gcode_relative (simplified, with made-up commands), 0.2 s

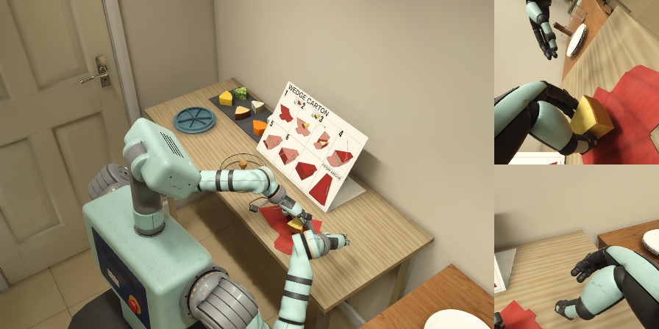R 524 -132 108, 48 57 -67, 70 -71 -11, 40, tips 13 13 104, 18 66 105, 4 65 105. L 536 9 46, 30 -9 -95, -25 95 -17, 35, tips 13 -14 104, 18 -63 105, 4 -60 105. Base. Camera -286 -695 1249, 49 57 -66, 75 -66 -2

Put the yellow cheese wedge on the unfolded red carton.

T1 G91 G1 X0.0 Y0.0 Z0.0 A0.0 B0.0 C0.0 S39.9
T2 G91 G1 X0.5 Y0.9 Z0.0 A0.0 B0.0 C0.0 S19.9
